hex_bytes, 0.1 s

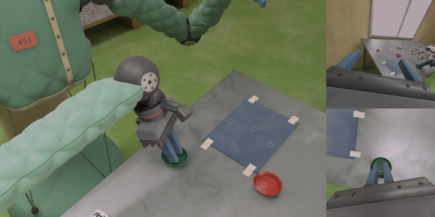R 20 658 534, 36 92 -15, -37 0 -93, 15. L 306 478 902, 33 11 -94, -94 2 -33, 110. Camera 1501, -1 70 72, 100 1 0

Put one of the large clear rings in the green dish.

80180280B800800800B91800800800800800800000
